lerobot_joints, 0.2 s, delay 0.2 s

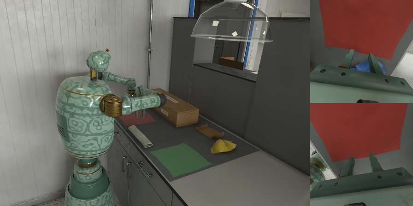R joints 97 13 -95 95 -123 103 -24, 447 -3 957, -1 0 -100, 96 -28 -1, 43. L joints 104 40 -104 96 -115 95 -79, 512 204 960, 0 -1 -100, -96 27 0, 43. Torso joints 317. Base. Camera -532 -1219 1644, 64 69 -34, 74 -67 5
{"right_j1.pos": 96.9, "right_j2.pos": 12.8, "right_j3.pos": -94.5, "right_j4.pos": 94.6, "right_j5.pos": -123.2, "right_j6.pos": 103.5, "right_j7.pos": -24.2, "right_grip.pos": 39, "left_j1.pos": 103.9, "left_j2.pos": 40.3, "left_j3.pos": -103.5, "left_j4.pos": 96.3, "left_j5.pos": -115.0, "left_j6.pos": 95.2, "left_j7.pos": -79.4, "left_grip.pos": 39, "t1.pos": 317.1, "forward.pos": 0.0, "left.pos": 0.0, "turn_left.pos": 0.0}

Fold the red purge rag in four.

{"right_j1.pos": 94.3, "right_j2.pos": 13.1, "right_j3.pos": -96.1, "right_j4.pos": 94.3, "right_j5.pos": -125.0, "right_j6.pos": 100.9, "right_j7.pos": -23.4, "right_grip.pos": 39, "left_j1.pos": 100.7, "left_j2.pos": 39.4, "left_j3.pos": -104.1, "left_j4.pos": 95.6, "left_j5.pos": -116.8, "left_j6.pos": 92.1, "left_j7.pos": -77.4, "left_grip.pos": 39, "t1.pos": 317.1, "forward.pos": 0.0, "left.pos": 0.1, "turn_left.pos": 0.0}
